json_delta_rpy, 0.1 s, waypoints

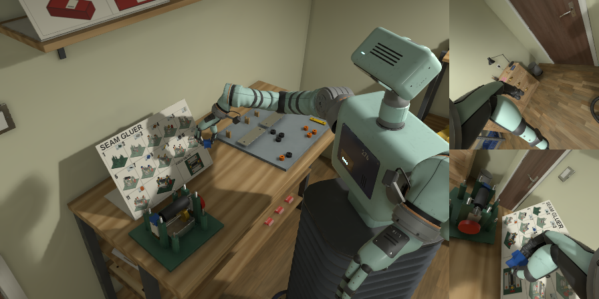R 430 -386 213, 0 0 -100, 100 -5 0, 20, tips 13 22 105, 17 54 105, 4 54 105. L 318 391 476, 0 0 -100, -94 -34 0, 81, tips 13 10 103, 18 -89 104, 3 -90 105. Base. Camera 608 659 992, -18 -77 -61, -97 23 0

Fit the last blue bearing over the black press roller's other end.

{"right": {"position": {"x": 24.6, "y": 37.8, "z": 1.3}, "rotation": {"roll": 0.5, "pitch": -0.1, "yaw": 9.0}, "grip": 0.07, "thumb": {"thumb_x": 0.9, "thumb_y": 18.8, "thumb_z": -5.7}, "index": {"index_x": -0.4, "index_y": -10.8, "index_z": -3.8}, "middle": {"middle_x": -0.6, "middle_y": -5.9, "middle_z": -1.8}}, "left": {"position": {"x": 0.1, "y": 0.1, "z": -0.2}, "rotation": {"roll": -0.1, "pitch": 0.0, "yaw": 0.0}}, "base": {"forward": 0.0, "left": 0.2, "turn_left": 0.1}}
